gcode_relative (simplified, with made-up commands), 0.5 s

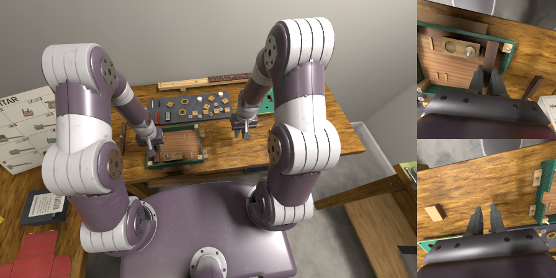R 374 -194 109, 0 0 -100, 0 100 0, 20. L 372 167 72, 0 0 -100, 0 100 0, 19. Base. Camera 7 -9 779, 47 -6 -88, -14 -99 0

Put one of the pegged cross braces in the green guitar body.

T2 G91 G1 X0.4 Y-1.1 Z-9.0 A0.1 B-1.3 C-0.3 S0.0
